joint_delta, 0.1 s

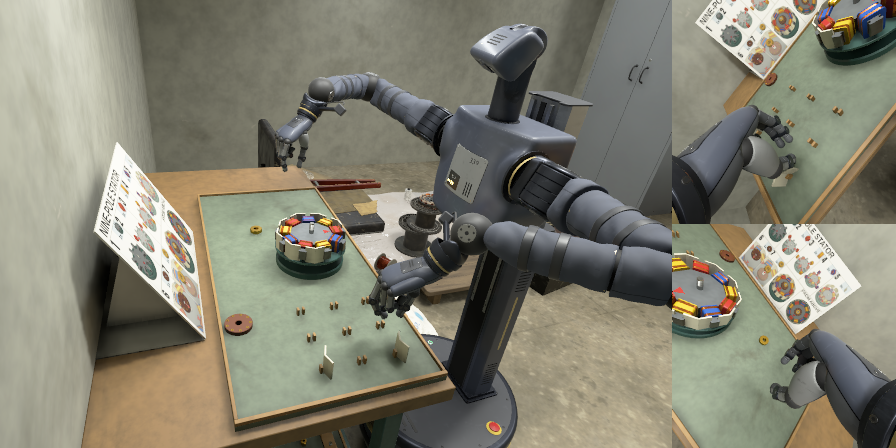R joints 123 77 -113 121 -92 60 -156, 480 -289 175, 0 1 -100, 92 39 0, 20, tips 15 22 124, 15 72 126, 6 44 74, -10 40 66, -21 39 59. L joints 114 81 -120 137 63 -53 44, 422 252 84, 2 0 -100, -93 37 -2, 16, tips 15 -31 125, 24 -62 125, 6 -62 125, -10 -40 66, -21 -39 60. Torso joints 615. Base. Camera 795 808 628, -34 -81 -48, -93 34 9

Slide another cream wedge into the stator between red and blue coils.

R500500500500499500500499t500500500i500500500m500500500r500500500l501500500 L483529507508426424642501t500500500i500500500m500500500r500500500l500500500 B500500500
